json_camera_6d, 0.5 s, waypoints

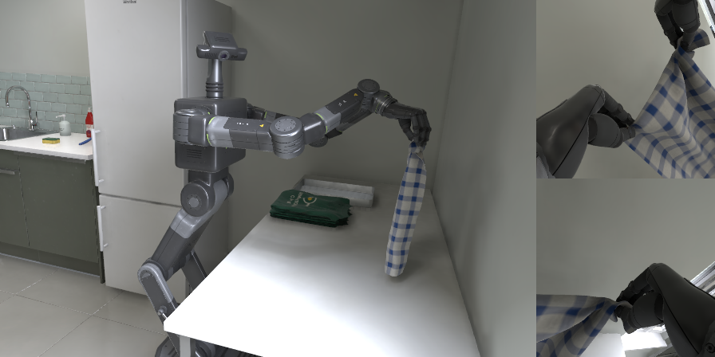R 450 -108 1138, 31 95 -4, 70 -26 -67, 0, tips 15 36 125, 21 50 126, 3 51 127, -13 47 121, -27 49 109. L 511 -131 1328, 26 96 -11, -59 24 77, 0, tips 14 -36 126, 21 -50 125, 3 -51 126, -12 -47 121, -28 -49 109. Base. Camera 1450, 4 -96 -26
{"right": {"position": [0.450, -0.108, 1.138], "rotation": [0.644, -0.178, 0.744, 0.698, -0.261, -0.667], "gripper": 0.000, "thumb": [0.015, 0.036, 0.125], "index": [0.021, 0.050, 0.126], "middle": [0.003, 0.051, 0.127], "ring": [-0.013, 0.047, 0.121], "little": [-0.027, 0.049, 0.109]}, "left": {"position": [0.511, -0.131, 1.328], "rotation": [-0.770, 0.136, -0.624, -0.585, 0.240, 0.774], "gripper": 0.000, "thumb": [0.014, -0.036, 0.126], "index": [0.021, -0.050, 0.125], "middle": [0.003, -0.051, 0.126], "ring": [-0.012, -0.047, 0.121], "little": [-0.028, -0.049, 0.109]}, "base": [0.000, 0.000, 0.000]}

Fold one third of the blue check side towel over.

{"right": {"position": [0.446, -0.078, 1.136], "rotation": [0.639, -0.174, 0.749, 0.697, -0.282, -0.659], "gripper": 0.000, "thumb": [0.017, 0.057, 0.117], "index": [0.020, 0.039, 0.121], "middle": [0.004, 0.044, 0.123], "ring": [-0.013, 0.047, 0.122], "little": [-0.027, 0.050, 0.109]}, "left": {"position": [0.508, -0.104, 1.327], "rotation": [-0.766, 0.137, -0.629, -0.586, 0.255, 0.769], "gripper": 0.000, "thumb": [0.017, -0.060, 0.117], "index": [0.020, -0.038, 0.121], "middle": [0.004, -0.045, 0.123], "ring": [-0.012, -0.047, 0.121], "little": [-0.028, -0.050, 0.109]}, "base": [0.000, 0.000, 0.000]}
